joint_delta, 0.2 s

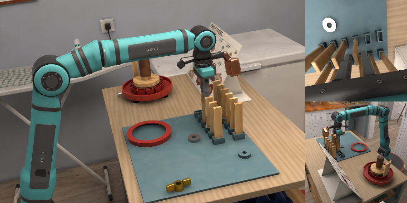R joints -10 12 80 0 88 4, 769 125 152, 0 0 -100, -10 99 0, 23. Base. Camera 486 -1265 820, 5 90 -43, 99 -11 -11

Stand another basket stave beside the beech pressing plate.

R500499516500485500500
